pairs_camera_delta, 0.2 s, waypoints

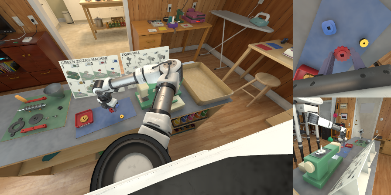R -243 82 688, -1 60 80, 93 30 -21, 41. Base. Camera 672, 0 -60 -80

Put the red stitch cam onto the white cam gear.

position x=+40 y=-70 z=-60 rotation rx=-0.1 ry=+0.3 rz=+0.2 grip=-10 | base forward=+0 left=+0 turn_left=+0.0
